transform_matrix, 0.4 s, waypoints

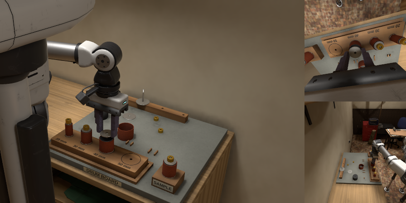R 533 -17 922, 0 0 -100, 1 100 0, 38. Base. Camera -163 -486 1455, 80 38 -46, 46 -89 7
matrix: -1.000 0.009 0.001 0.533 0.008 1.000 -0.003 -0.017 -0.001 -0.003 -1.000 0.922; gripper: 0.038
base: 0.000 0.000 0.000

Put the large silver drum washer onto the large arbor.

matrix: -1.000 0.008 0.003 0.532 0.008 1.000 -0.003 -0.017 -0.003 -0.003 -1.000 0.911; gripper: 0.032
